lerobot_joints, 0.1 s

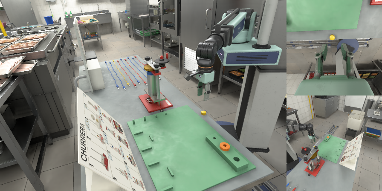R joints -64 84 29 29 0 -84 33, 277 460 111, 0 -1 -100, 51 -86 1, 42. Torso joints 703. Base. Camera 372 1265 568, 22 -84 -49, -97 -20 -9
{"j1.pos": -63.9, "j2.pos": 84.0, "j3.pos": 28.8, "j4.pos": 28.8, "j5.pos": -0.2, "j6.pos": -84.4, "j7.pos": 33.1, "grip.pos": 44, "t1.pos": 702.8, "forward.pos": 0.0, "left.pos": 0.0, "turn_left.pos": 0.0}

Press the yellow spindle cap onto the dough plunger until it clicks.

{"j1.pos": -64.8, "j2.pos": 78.8, "j3.pos": 32.4, "j4.pos": 32.4, "j5.pos": 0.2, "j6.pos": -79.1, "j7.pos": 34.0, "grip.pos": 44, "t1.pos": 702.9, "forward.pos": 0.0, "left.pos": 0.0, "turn_left.pos": 0.0}
